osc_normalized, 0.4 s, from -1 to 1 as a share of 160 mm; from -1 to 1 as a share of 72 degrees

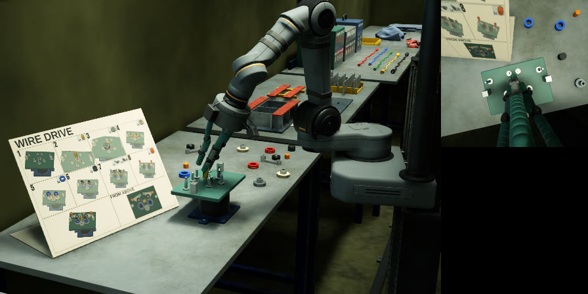R 500 184 141, 41 -8 -91, 25 -95 20, 19. Base. Camera 181 1736 699, 17 -94 -31, -98 -18 1

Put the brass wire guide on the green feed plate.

[-0.022, -0.015, -0.001, 0.000, 0.000, 0.000, 0.83, 0.000, 0.000, 0.000]
